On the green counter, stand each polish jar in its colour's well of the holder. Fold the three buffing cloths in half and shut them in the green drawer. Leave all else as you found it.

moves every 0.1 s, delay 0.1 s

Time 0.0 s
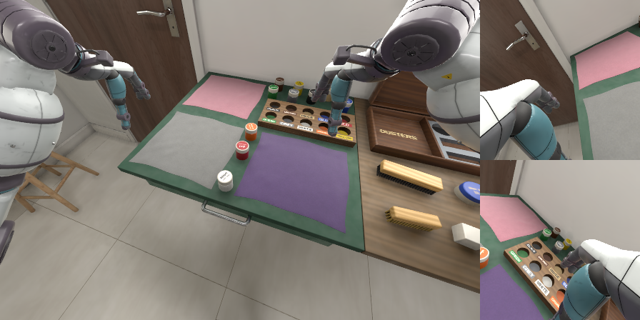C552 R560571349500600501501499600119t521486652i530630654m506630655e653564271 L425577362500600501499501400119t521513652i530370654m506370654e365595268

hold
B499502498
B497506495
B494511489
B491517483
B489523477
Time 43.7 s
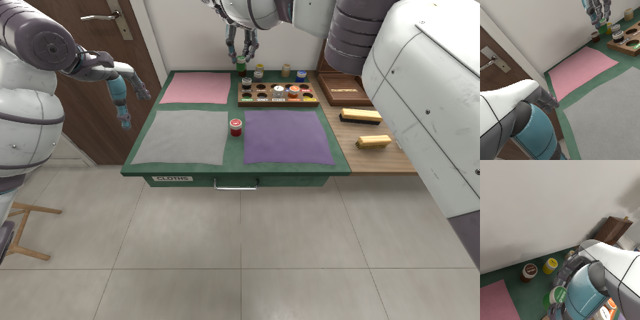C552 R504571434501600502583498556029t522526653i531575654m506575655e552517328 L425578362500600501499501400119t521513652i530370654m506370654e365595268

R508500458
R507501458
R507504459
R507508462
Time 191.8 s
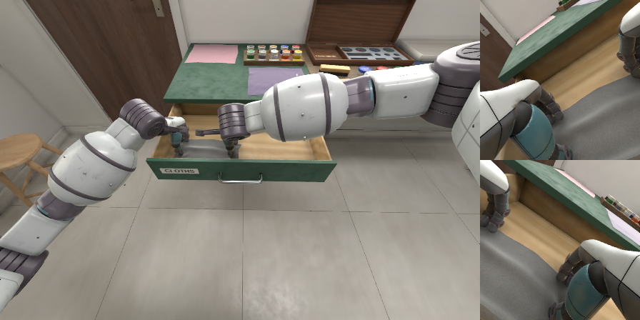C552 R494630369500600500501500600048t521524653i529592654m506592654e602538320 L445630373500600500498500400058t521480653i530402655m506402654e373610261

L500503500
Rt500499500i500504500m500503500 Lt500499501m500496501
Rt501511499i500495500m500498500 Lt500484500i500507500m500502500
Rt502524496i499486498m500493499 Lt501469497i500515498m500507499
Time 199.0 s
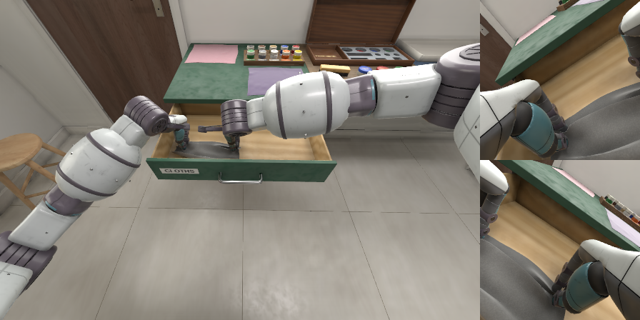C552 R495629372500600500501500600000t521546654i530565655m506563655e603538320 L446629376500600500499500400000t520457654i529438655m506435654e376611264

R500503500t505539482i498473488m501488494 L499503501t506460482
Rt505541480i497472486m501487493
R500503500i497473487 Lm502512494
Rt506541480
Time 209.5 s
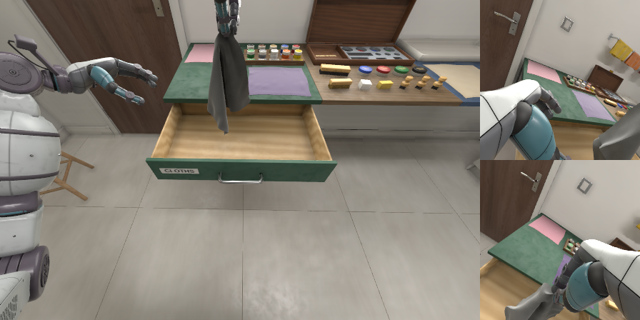C552 R494530372500600499502501600000t521549654i530562655m503560653e604487310 L432569374587550498498501400090t521497653i530387655m505387654e376614257

hold
hold
hold
hold
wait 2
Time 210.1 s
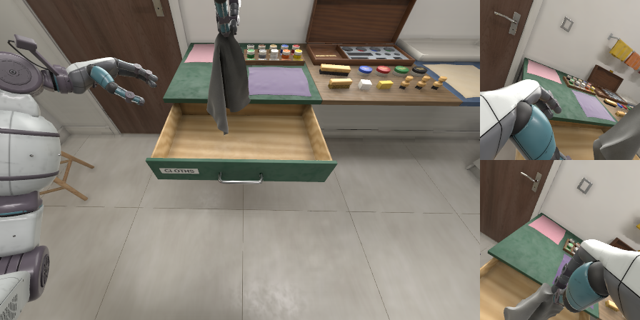C552 R494530372500600499502501600000t521549654i530562655m503560653e604487310 L432569374587550498498501400090t521497653i530387655m505387654e376614257

hold
hold
hold
hold
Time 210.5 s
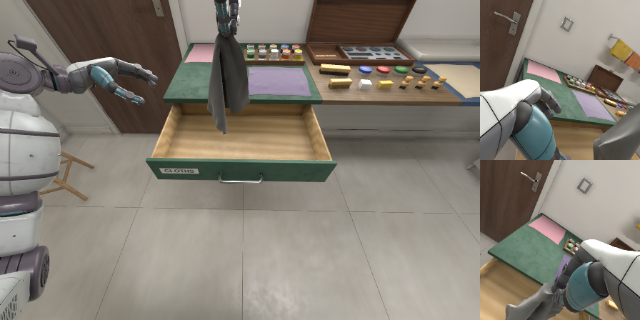C552 R494530372500600499502501600000t521549654i530562655m503560653e604487310 L432569374587550498498501400090t521497653i530387655m505387654e376614257

hold
hold
hold
hold
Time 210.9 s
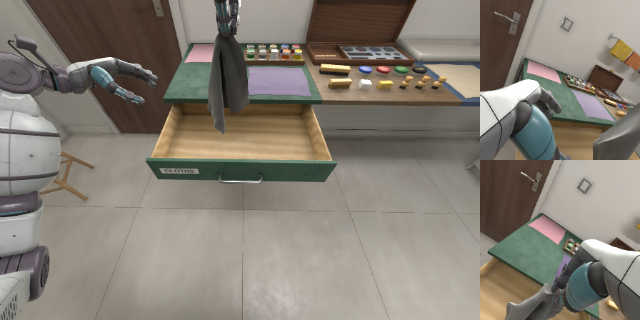C552 R494530372500600499502501600000t521549654i530562655m503560653e604487310 L432569374587550498498501400090t521497653i530387655m505387654e376614257

hold
L504500500500501500500t500498500m500502500
L508501500t500496500i500504500m500504500
L514501501500503499500t501494500m500505500
L519502502499505499500t501494500i500504500m500505500
L524502503499508499500t500495500i500504500m500505500
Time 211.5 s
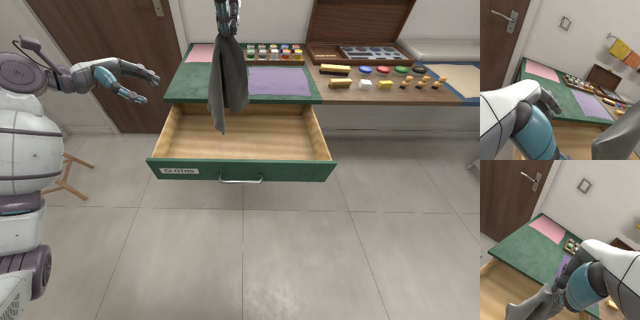C552 R494530372500600499502501600000t521549654i530562655m503560653e604487310 L435569374587550497496501400084t521494653i530390655m505390654e377615258

L528503504500509499500t500495500i500506500m500505500
L530502505500510499500t500495500i500504500m500505500
L531503505500511499500t500495500i500505500m500505500
L531502504499511499500t500496500i500505500m500505500
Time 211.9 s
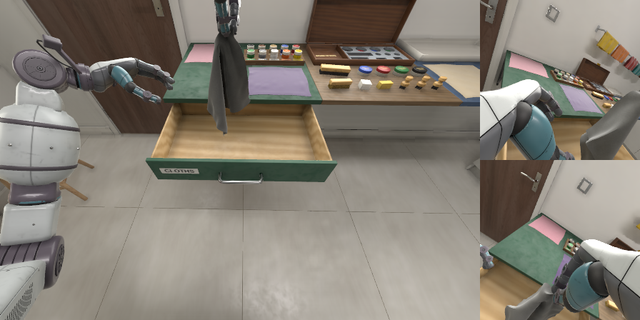C552 R494530372500600499502501600000t521549654i530562655m503560653e604487310 L446570374586549486484500401072t521488653i530395655m506396654e382615265

L532503504499511498500t500496500m500505500
L531503503500509499500t500496500i500505500m500505500
L531504502500506499500t500501500i500500499m501500500
L531506500500503500500t500492500i500506500m500503500
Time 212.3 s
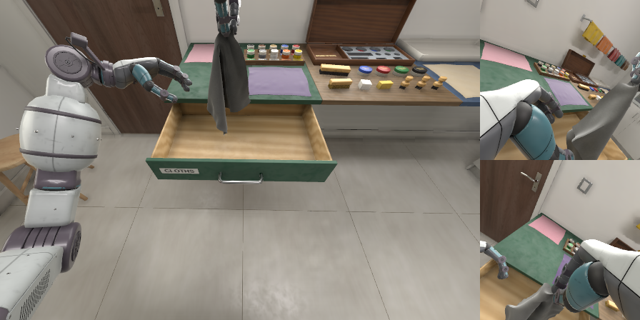C552 R494530372500600499502501600000t521549654i530562655m503560653e604487310 L458571375584547473469500405062t522483653i530400655m506402654e388614273

R500499500 L530507498t500500501i500501500m500501500
L529509495t500495500i500503500
L527511493t500501500
L523511493
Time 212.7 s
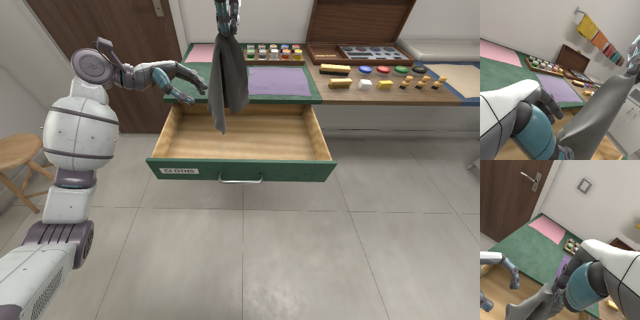C552 R494529372500600499502501600000t521549654i530562655m503560653e604487310 L470574375583547470466500406056t521480654i530404655m506404654e393616275

L519510494
L514508495i500499500
L510505497
L505503498e506504498
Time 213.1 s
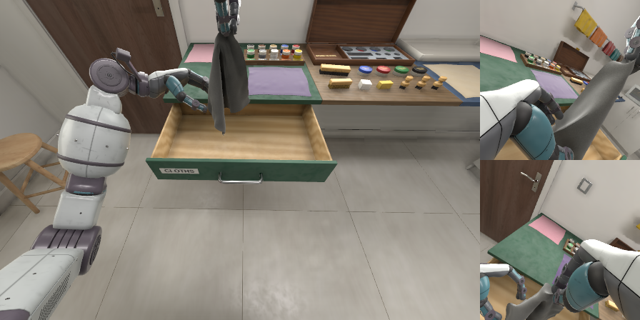C552 R494529372500600499502501600000t521549654i530562655m503560653e604487310 L478578372583547470467500406056t522480653i530404654m506404654e396620273

hold
hold
hold
hold
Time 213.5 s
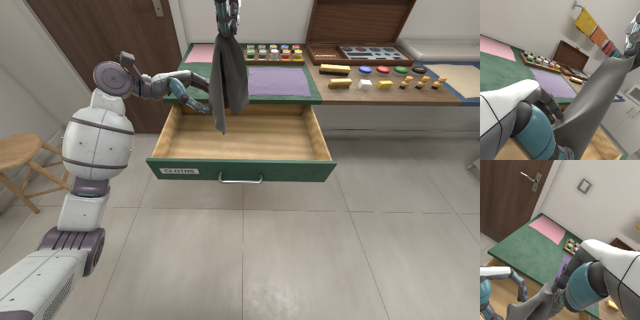C552 R494530372500600499502501600000t521549654i530562655m503560653e604487310 L480579372583547471467500406056t522480653i530404654m506404654e398621272

hold
hold
hold
Lt500498500i500502500m500502500
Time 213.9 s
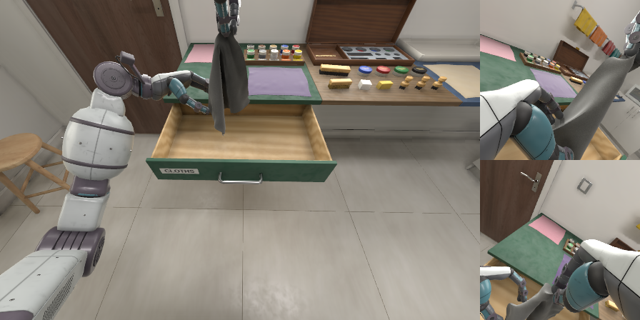C552 R494530372500600499502501600000t521549654i530562655m503560653e604487310 L480579372583547471467500406056t522480653i530404654m506404654e398621272

Lt500495500i500504500m500505500
Li500504500
Lt500496500i500504500m500505500
Lt500496500i500504500m500505500
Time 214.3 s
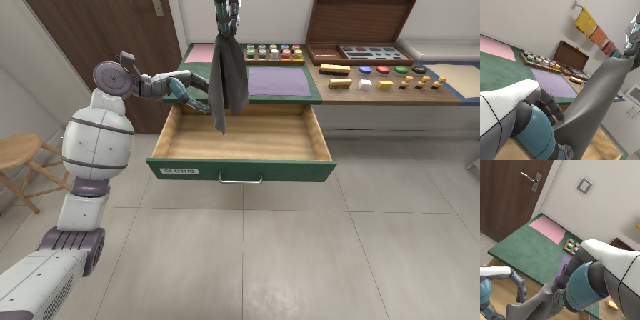C552 R494530372500600499502501600000t521549654i530562655m503560653e604487310 L480579372583547471467500406048t522476653i530407654m506408654e398621272

Lt500496500i500504500m500505500
Lt500496500i500504500m500505500
Lt500496500i500504500m500505500
Lt500496500i500504500m500505500
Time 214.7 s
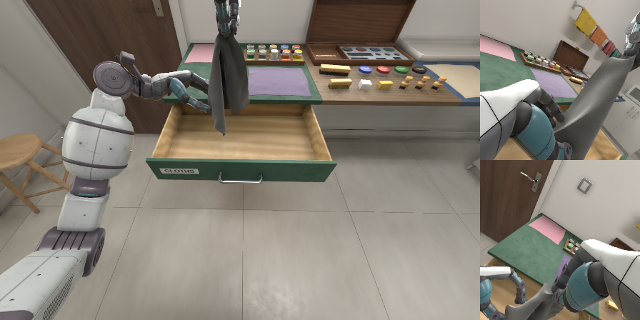C552 R494530372500600499502501600000t521549654i530562655m503560653e604487310 L480579372583547471467500406039t522472653i530412654m506414654e398621272

Lt499496500i500504500m500505500
Lt499496500i500504500m500505500
Lt500495500i500504500m500505500
Lt500495500i500504500m500505500
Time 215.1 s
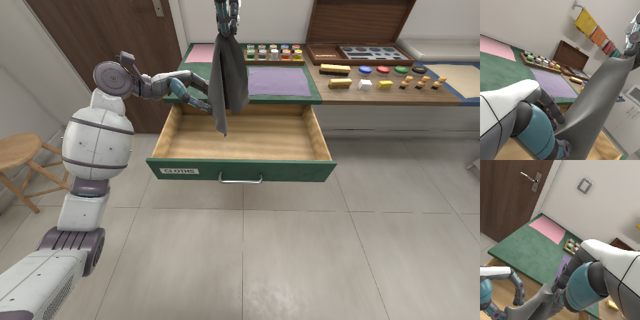C552 R494530372500600499502501600000t521549654i530562655m503560653e604487310 L480579372583547471467500406029t521467653i530417654m506420654e398621272

Lt500495500i500504500m500505500
Lt500495500i500504500m500505500
Lt500495500i500504500m500505500
Lt500495500i500504500m500505500
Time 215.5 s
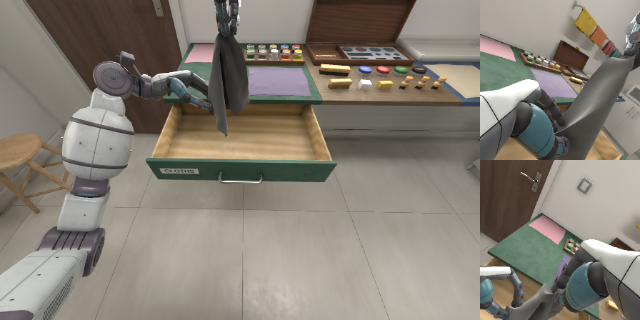C552 R494530372500600499502501600000t521549654i530562655m503560653e604487310 L480579372583547471467500406017t522461653i530422654m506426654e398621272

Lt500495500i500504500m500505500
Lt500495500i500504500m500505500
Lt500495500i500504500m500505500
Lt500495500i500504500m500505500
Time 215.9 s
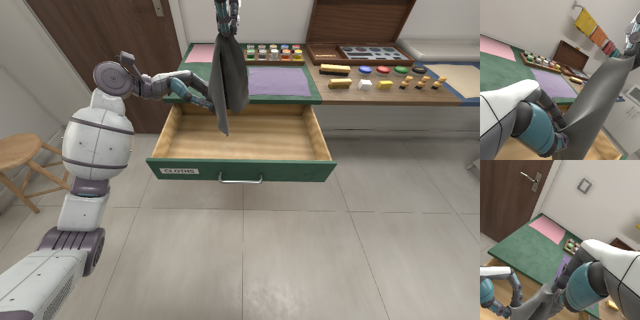C552 R494530372500600499502501600000t521549654i530562655m503560653e604487310 L480579372583547471467500406006t522456653i530426654m506432655e398621272

Lt500495500i500504500m500505500
Lt500495500i500505500m500505500
Lt500494500i500505500
Lt500492499i500506500
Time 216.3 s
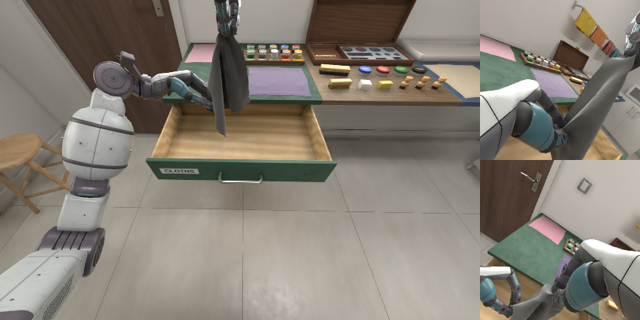C552 R494530372500600499502501600000t521549654i530562655m503560653e604487310 L480579372583547471467500406000t522453654i530430655m506436656e398621272

Lt500496499i500507500
Li500508498
Lt501486496i500509497m500506497
Lt502471489i499516492m501510494
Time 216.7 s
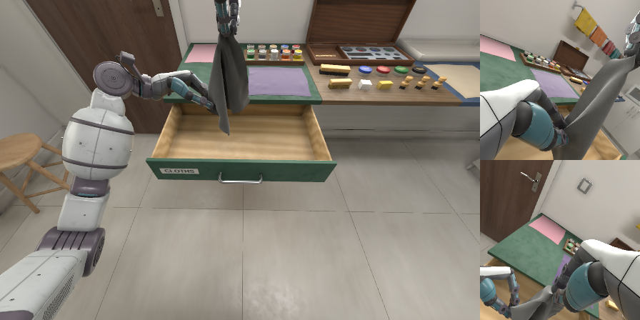C552 R494530372500600499502501600000t521549654i530562655m503560653e604487310 L480579372583547471467500406000t521454655i530434656m506437656e398621272

Lt505458481i498524488m501514492
Lt505456479i498527487m502515492
hold
hold
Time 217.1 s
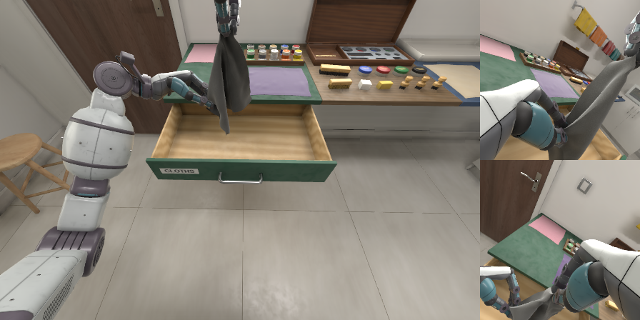C552 R494530372500600499502501600000t521549654i530562655m503560653e604487310 L480579372583547471467500406000t521450654i532434655m503439655e398621272

R500500500
hold
hold
hold
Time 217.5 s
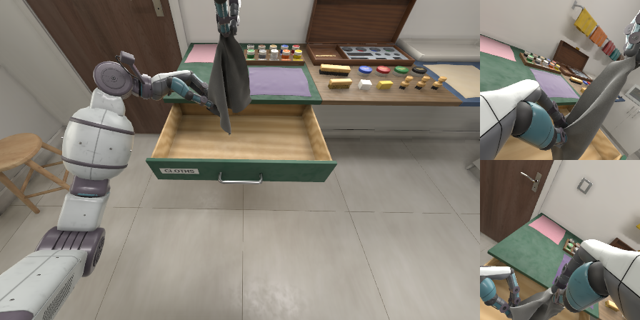C552 R494530372500600499502501600000t520549654i530562655m503560653e604487310 L480579372583547471467500406000t521450654i531434655m503439655e398621272

hold
hold
hold
hold
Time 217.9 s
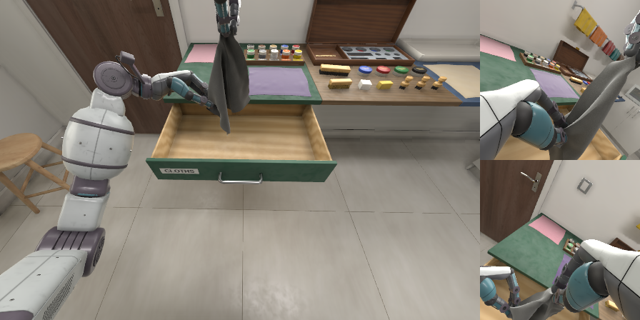C552 R494530372500600499502501600000t521549654i530562655m503560653e604487310 L480579372583547471467500406000t521450654i531434655m503439655e398621272

hold
hold
hold
R500501501 L498500501500500501500
R501501501 L496500502500499502500
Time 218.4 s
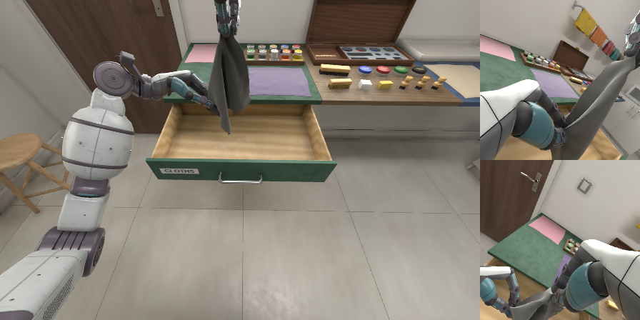C552 R494530372500600499502501600000t521549654i530562655m503560653e604487310 L480579372583547471467500406000t521450654i531434655m503439655e398621272

R502503502 L495500502501499503500
R502503503 L494500502501499504500
R503504503 L492500503501499506500
R503505504 L490499505501498507500
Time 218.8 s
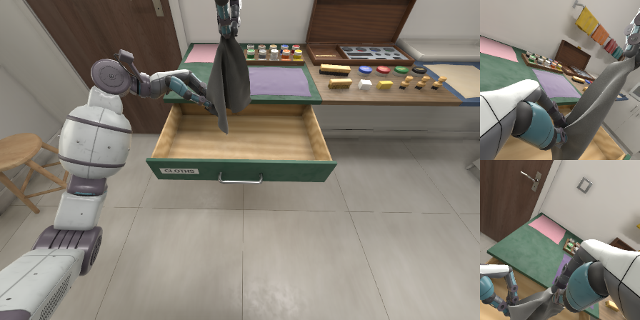C552 R494531373500600499502501600000t521549654i530562655m503560653e604488310 L478579372582550472468499405000t521450654i531434655m503439655e396619273

R504507504 L489499505501498508500
R504507505 L489499505502498508500
R504508506 L487499506502497509500
R504509506e504502499 L486498506502497510500
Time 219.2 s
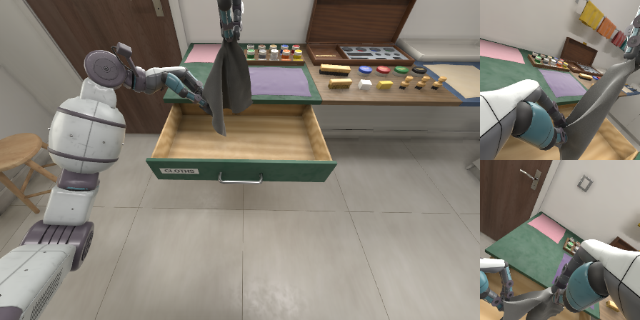C552 R496533375500600499502501600000t521549654i530562655m503560653e605490310 L473579375577559475470498405000t521450654i531434655m503439655e392615275

R504511506 L485498506502497511500
R504511506 L486497507502497511500
R503512506 L487497507502497511500
R503512507 L487497507502497511500
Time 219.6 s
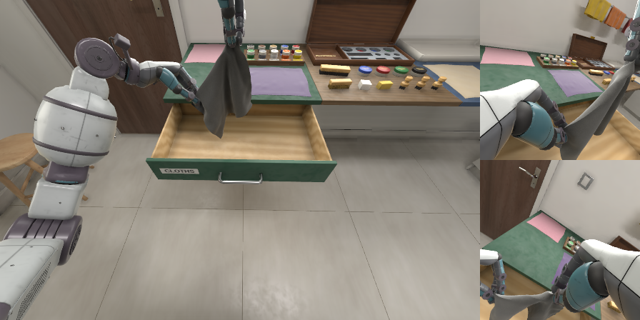C552 R497537377500600499502501600000t521549654i530562655m503560653e606491311 L467579377569570480475496403000t521450654i531434655m503439655e387609277

R503513507 L486496507502497512500
R503513506 L487496506502497511500
R502513506 L488495506502497511500
R501514506 L489496507502498511500
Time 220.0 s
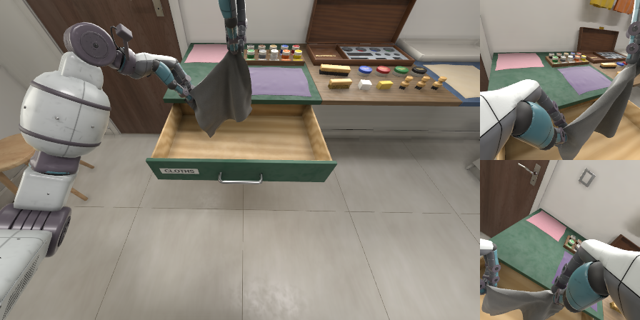C552 R499542380500600499502501600000t521549654i530562655m503560653e607494311 L461578380558580484480495402000t521450654i531434655m503439655e383603280

R501515507 L489495507502498511500
R501515507501499501500 L489495507502497511500
R501515507 L489494507502497511500
R500515506 L490493506502497511500
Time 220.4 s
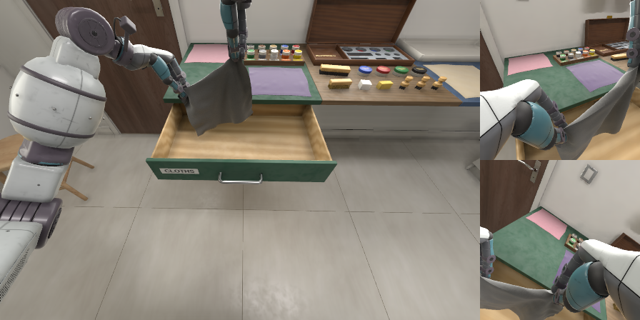C552 R499548383500600499502501600000t521549654i530562655m503560653e607498312 L456576383546588488484495401000t521450654i531434655m503439655e380597283

R499515506 L491494506502497511500
R498515507 L491494507502497511500
R499515507 L492494507502497511500
R499516507 L492493507502497512500
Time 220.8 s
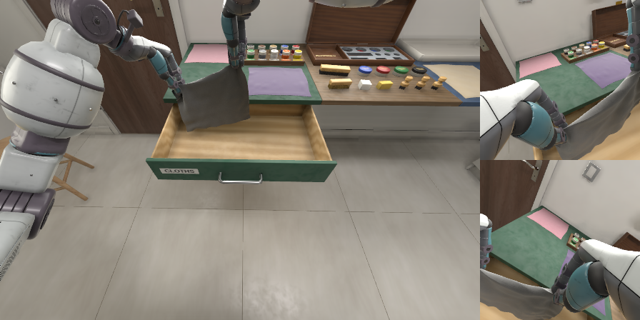C552 R499554385499600500501500600000t520549654i530562655m503560653e607501314 L452574386533594492489495401000t521450654i531434655m503439655e378591287

R498517506 L493494506502497511500
R497516506 L493493507502498511500
R497515506e495503503 L495494506502498510500
R497514506e495503503 L495494506502498509500
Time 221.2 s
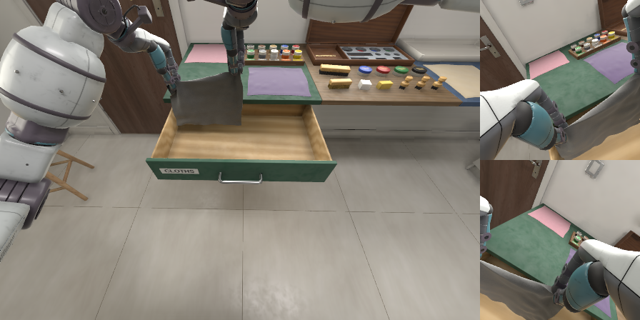C552 R498561388499600500501500600000t521549654i530562655m503560653e605505315 L448572389518598495493497400000t521450654i531434655m503439655e378585291

R497512505 L496495505502498508500
R497510504 L496495504501498508500
R498509503 L498497503501498506500
R498508503 L498497503501498505500
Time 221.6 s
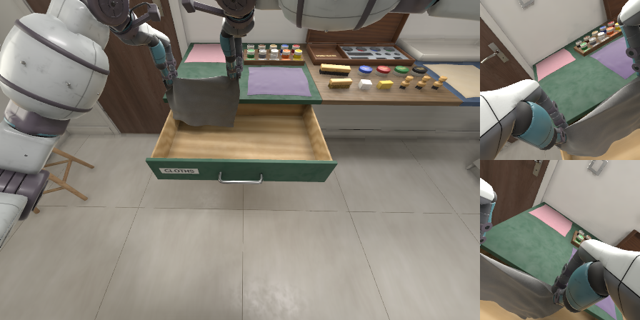C552 R496565390499600500501500600000t521549654i530562655m503560653e604506316 L446569391507600498496498400000t521450654i531434655m503439655e379581294

R498506502 L498498503501499504500
R499505502 L498498502501499503500
R500503501 L499499501500500502500
L500500500500500501500
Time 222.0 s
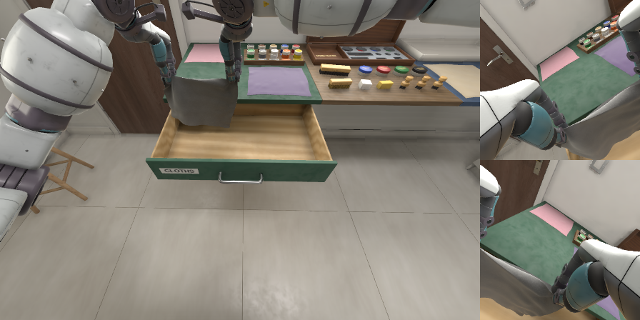C552 R496568391499600500501500600000t520549654i530562655m503560653e603507317 L445569392501600499499499400000t521449654i531434655m503439655e379579296

L500500500
hold
hold
hold
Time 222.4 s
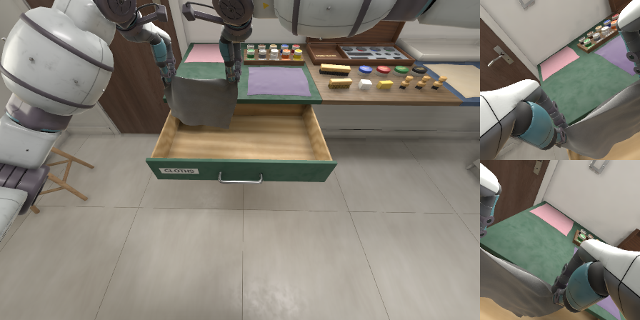C552 R496568391499600500501500600000t520549654i530562655m503560653e603508317 L445568392500600499499499400000t521449654i531434655m503439655e379579296

hold
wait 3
R500499502 L500499502
R500497505 L500499505
R501496508 L500499508
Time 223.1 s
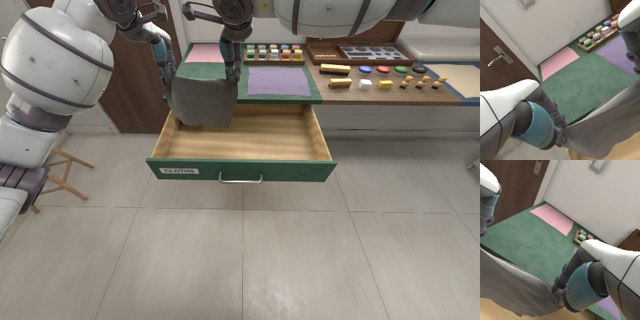C552 R495568391499600500501500600000t520549654i530562655m503560653e603508317 L445568392500600499499499400000t521449654i531434655m503439655e379578296

R501495510 L500499509
R501495512 L501499511
R501494514 L501498513
R501494516 L501499515
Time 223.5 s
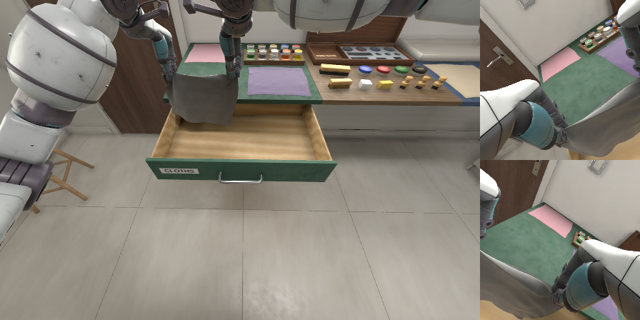C552 R496566396499600500501500600000t520549654i530562655m503560653e601507318 L445568396500600499499499400000t521449654i531434655m503439655e381578298

R501493518 L501499517
R500493521 L501500519
R501493524 L501499521
R501495526 L502500523
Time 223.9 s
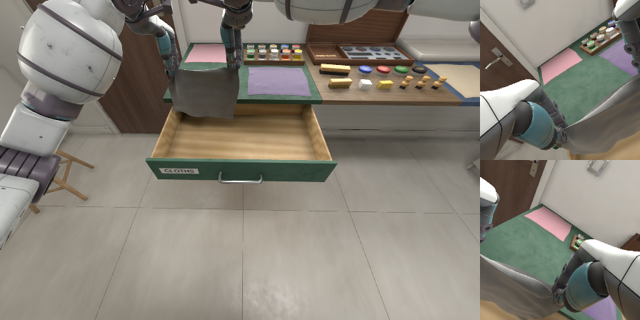C552 R496563403499600500501500600000t520549654i530562655m503560653e598507319 L446568403500600499499499400000t521449654i531434655m503439655e384576301

R501496527 L502501524
R501498528 L501502524
R501500528 L501502524
R501502528502500500500 L502504523502500500500
